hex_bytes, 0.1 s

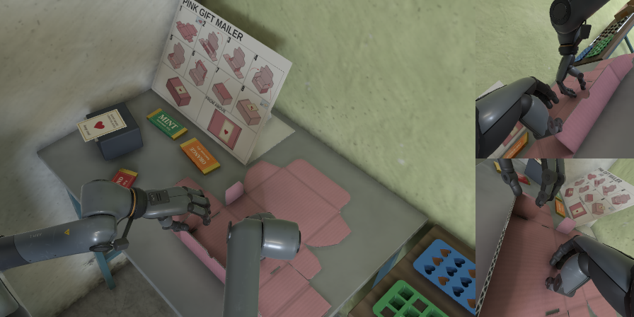R 41 1006 603, 2 100 -1, -21 1 98, 25, tips 16 26 123, 25 67 124, 6 69 124, -15 70 121. L -103 937 624, 37 92 13, -88 39 -27, 31, tips 15 -28 121, 26 -76 125, 6 -75 124, -15 -76 121. Base. Camera 1024, 0 75 66, 100 0 0

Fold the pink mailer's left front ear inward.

800800800800800800B967FD7CF80E80182380280081980C80380E7FF8037E77A4800800800A027EA7C77F680080D80080081A80080080D800800800800
